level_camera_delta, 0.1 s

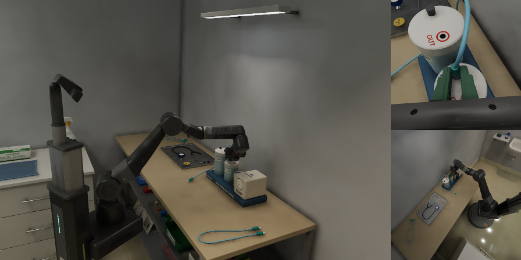R 232 662 1625, -10 65 75, 99 -2 15, 13. Base. Camera 833, 1 29 96, 100 -4 0

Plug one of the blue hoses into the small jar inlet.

R499514500497500501487 B500500500
